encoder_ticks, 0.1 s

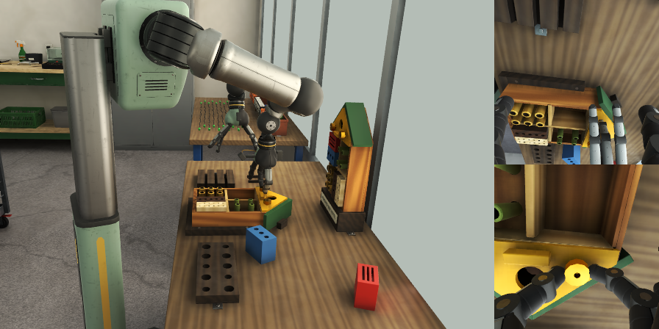R joints 68 15 -96 91 -75 -21 83, 445 -8 95, 0 5 -100, 16 99 5, 21, tips 0 -20 145, 23 87 140, 0 19 146, -23 88 139. L joints 90 53 -112 115 -57 3 -47, 427 183 181, -9 -30 -95, 96 -29 0, 126, tips 0 76 145, 23 -102 130, 0 -74 147, -23 -102 129. Torso joints 901. Base. Camera -209 -1212 659, 41 85 -33, 90 -43 4
2823,2221,956,3089,1191,1809,2996,21,0,-20,145,23,87,140,0,19,146,-23,88,139,3067,2645,770,3356,1402,2083,1518,126,0,76,145,23,-102,130,0,-74,147,-23,-102,129,901,0,0,2048

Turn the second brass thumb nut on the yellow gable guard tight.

2824,2220,956,3087,1191,1811,2996,6,0,-18,144,23,87,140,0,14,145,-23,87,140,3067,2645,770,3356,1402,2083,1518,126,0,76,144,23,-102,129,0,-74,146,-23,-102,129,901,0,0,2048
